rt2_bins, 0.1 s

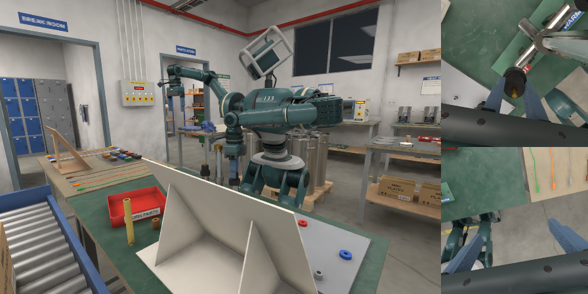R 286 -437 363, 0 0 -100, 0 -100 0, 110. L 392 85 127, 0 0 -100, -90 -45 0, 31. Base. Camera 984 591 395, -70 -68 -20, -70 72 -2

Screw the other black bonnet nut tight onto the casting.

0 128 128 128 128 128 128 0 128 128 128 128 128 128 149 128 128 128
